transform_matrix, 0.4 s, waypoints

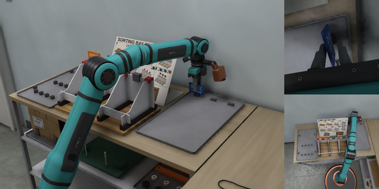R 830 -385 58, 0 0 -100, 98 -19 0, 26. Base. Camera -730 -896 827, 79 42 -44, 45 -89 -5
matrix: 0.187 0.982 -0.001 0.830 0.982 -0.187 0.001 -0.385 0.001 -0.002 -1.000 0.058; gripper: 0.026
base: 0.000 0.000 0.000

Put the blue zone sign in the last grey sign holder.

matrix: 0.187 0.982 -0.003 0.831 0.982 -0.187 0.002 -0.384 0.001 -0.003 -1.000 0.058; gripper: 0.000
